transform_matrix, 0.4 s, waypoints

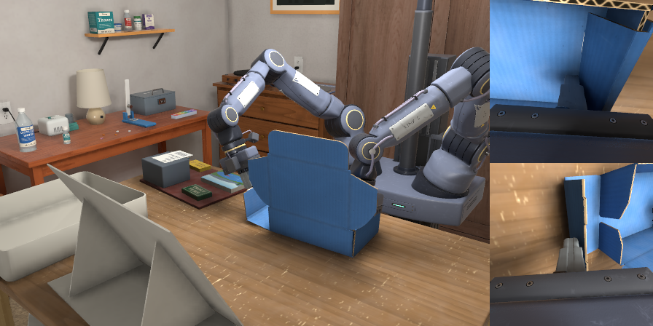R 553 -218 63, -2 46 -89, -4 88 46, 0. L 541 84 16, 21 1 -98, -5 100 0, 0. Base. Camera 1479 532 570, -72 -61 -33, -64 77 -1
right matrix: -0.999 -0.043 -0.019 0.553 -0.047 0.884 0.465 -0.218 -0.003 0.465 -0.885 0.063; gripper: 0.000
left matrix: -0.977 -0.048 0.208 0.541 -0.047 0.999 0.007 0.084 -0.208 -0.003 -0.978 0.016; gripper: 0.000
base: 0.000 0.000 0.000

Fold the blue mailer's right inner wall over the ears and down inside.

right matrix: -0.999 -0.041 -0.022 0.553 -0.046 0.894 0.445 -0.211 0.001 0.446 -0.895 0.038
left matrix: -0.977 -0.050 0.207 0.542 -0.049 0.999 0.009 0.085 -0.207 -0.002 -0.978 0.006
